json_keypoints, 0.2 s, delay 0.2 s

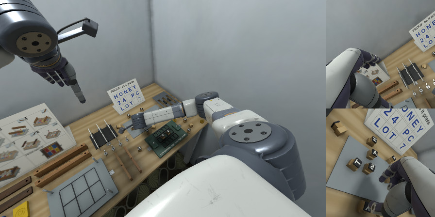R 559 -255 922, -3 -22 -98, 97 -24 2, 27, tips 15 18 124, 15 76 125, 6 44 74, -10 40 66, -22 39 59. L 518 -47 1350, 0 0 -100, -100 0 0, 96, tips 15 12 123, 21 -106 124, 4 -106 125, -13 -107 122, -28 -104 102. Camera 110 -52 1595, 51 -44 -74, -65 -76 0
{"right": {"points": [562.5, -228.9, 1038.6, 536.0, -249.6, 921.0, 581.8, -260.8, 922.1], "thumb": [14.7, 17.7, 124.1], "index": [14.8, 76.2, 125.2], "middle": [6.4, 43.6, 74.1], "ring": [-9.7, 39.9, 65.9], "little": [-21.5, 39.0, 59.3]}, "left": {"points": [518.0, -46.4, 1470.1, 460.3, -46.6, 1349.9, 576.3, -46.5, 1350.2], "thumb": [15.0, 12.0, 123.1], "index": [21.1, -105.6, 124.2], "middle": [4.0, -106.2, 125.3], "ring": [-12.6, -106.9, 121.5], "little": [-28.2, -104.3, 102.2]}}

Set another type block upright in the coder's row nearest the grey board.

{"right": {"points": [635.5, -201.3, 1040.2, 620.6, -179.5, 920.8, 664.4, -197.3, 921.4], "thumb": [14.9, 17.5, 124.4], "index": [15.1, 76.2, 125.3], "middle": [6.4, 43.6, 74.3], "ring": [-9.8, 39.9, 66.0], "little": [-21.1, 39.0, 59.1]}, "left": {"points": [518.4, -46.3, 1469.7, 460.6, -46.5, 1349.6, 576.6, -46.4, 1349.8]}}
